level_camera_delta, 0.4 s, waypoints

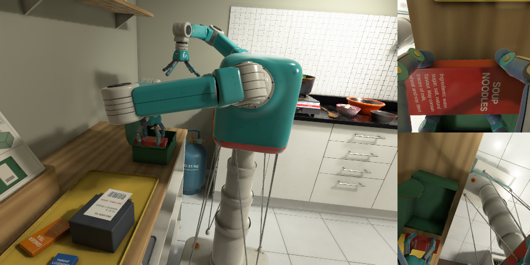R -80 161 1127, 0 100 0, 86 0 -52, 126, tips 0 -105 99, 104 0 100, 0 104 100, -104 0 100. L -168 381 831, 0 100 -1, -76 0 -65, 83, tips 0 50 123, 48 0 123, 0 -46 123, -44 0 123. Base. Camera 1303, 3 37 93, 100 -7 0

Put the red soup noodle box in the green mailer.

R500500500t500500500i501500499m500502498r499500499 L495510618500501500485t500493500i482500498m503516498r515500498 B500500500
